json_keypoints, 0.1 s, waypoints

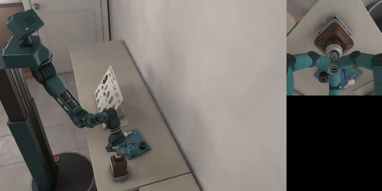R 470 -347 214, 0 0 -100, -48 87 0, 14, tips 0 -15 135, 13 8 136, -14 8 136. Base. Camera 463 -1207 1377, 12 75 -66, 99 -13 3
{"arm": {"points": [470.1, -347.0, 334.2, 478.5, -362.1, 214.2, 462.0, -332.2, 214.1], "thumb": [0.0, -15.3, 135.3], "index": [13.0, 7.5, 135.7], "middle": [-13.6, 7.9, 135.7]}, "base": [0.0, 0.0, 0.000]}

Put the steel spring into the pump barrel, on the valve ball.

{"arm": {"points": [470.4, -347.4, 319.2, 475.5, -356.2, 199.2, 465.4, -338.3, 199.2], "thumb": [0.0, -11.5, 133.0], "index": [8.0, 3.5, 132.3], "middle": [-8.7, 3.9, 132.1]}, "base": [0.2, 0.0, 0.000]}
